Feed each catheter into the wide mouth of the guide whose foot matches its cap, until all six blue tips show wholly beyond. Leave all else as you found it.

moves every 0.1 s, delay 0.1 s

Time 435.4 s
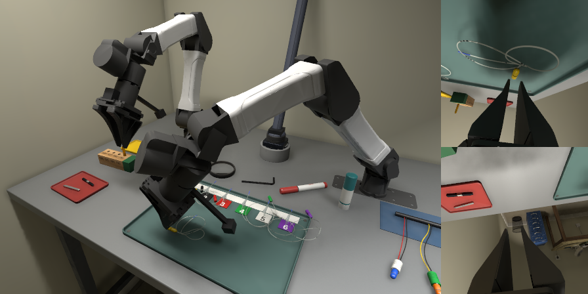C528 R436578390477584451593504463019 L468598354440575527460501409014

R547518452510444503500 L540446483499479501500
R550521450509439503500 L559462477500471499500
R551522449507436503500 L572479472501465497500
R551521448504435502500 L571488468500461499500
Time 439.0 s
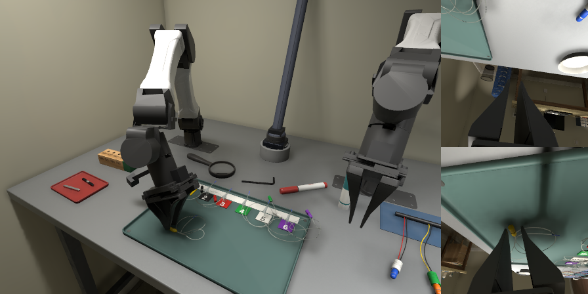C528 R470607352536588470544512589019 L555576326461575447584506446014

R501509492
R501509490500500500497
R502509489
R502509489500500500497
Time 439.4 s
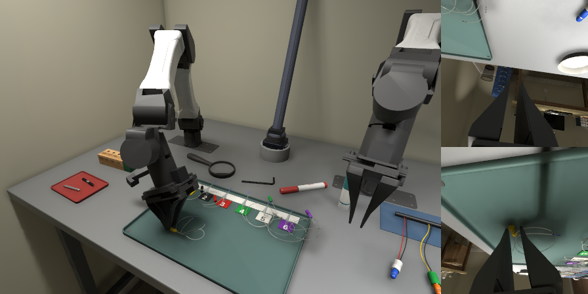C528 R470607352536588470544512589016 L555576326461575447584506446014

R502510489
hold
hold
hold
R502510491499500500497 L509505505
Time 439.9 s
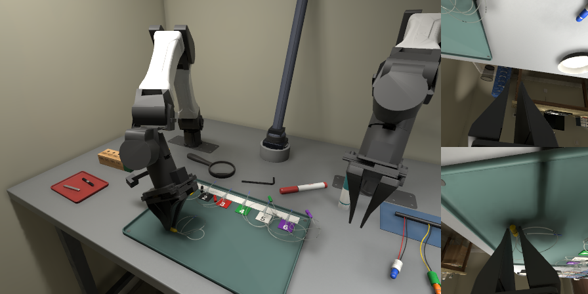C528 R470607351536588471544511589014 L555576326461575447584506446014

hold
R502510491499500500497
hold
hold
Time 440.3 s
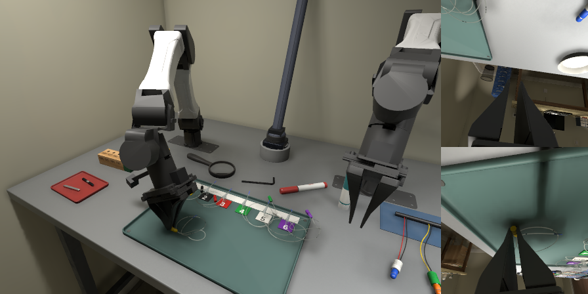C528 R470607351536588471544511589007 L555576326461575447584506446014

hold
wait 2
R499502498504499496500
R496494503507499492500
R496485505510498488500
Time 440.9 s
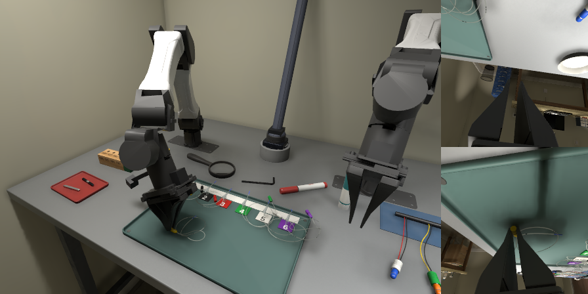C528 R470607350536588470544512589007 L555576326461575447584506446014

R497476509511497485500
R499471512511496483500
R502471518511494483500
R502468526509491484500
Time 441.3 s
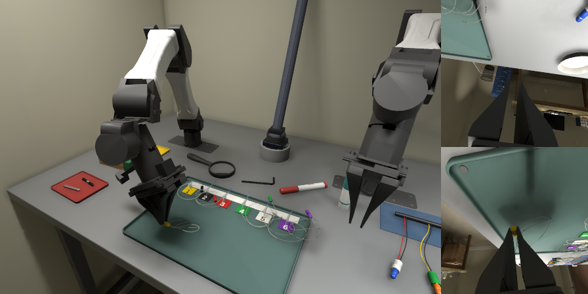C528 R467599349545586474545504589007 L555576326461575447584506446014

R500466534507490485500
R499476544507489487500
R498485551507488488500
R498488550505488489500
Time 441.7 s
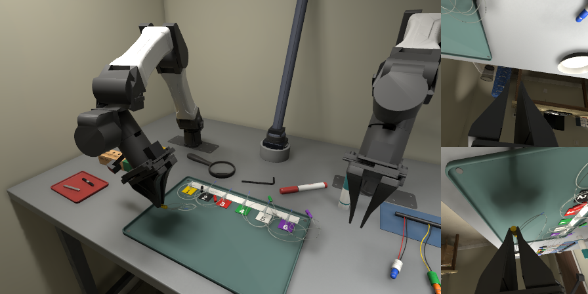C528 R465592356555582483539493592007 L555576326461575447584506446014

R498489548502488490500
R499488540500490491500
R499487530498491493500
R501487520
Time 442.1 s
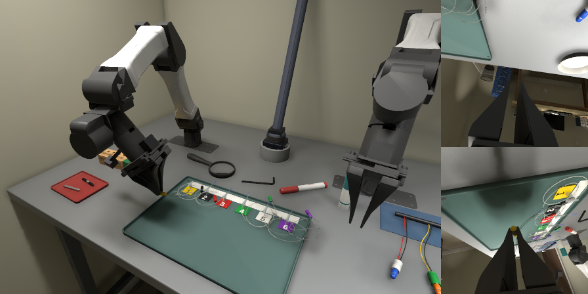C528 R463593368562578492530486594007 L555576326461575447584506446014

hold
R505489509
hold
R504490506498499497500
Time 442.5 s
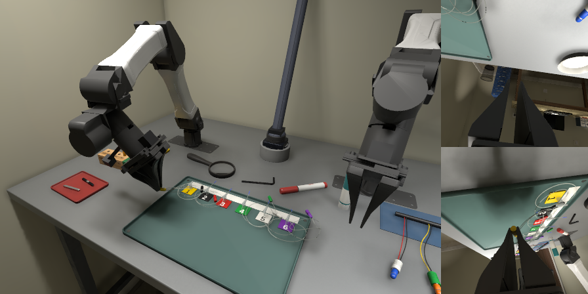C528 R462592370563577493526487596007 L555576326461575447584506446014

R504490506
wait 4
R501491507499501499500
R498492508500503500500
R497491510
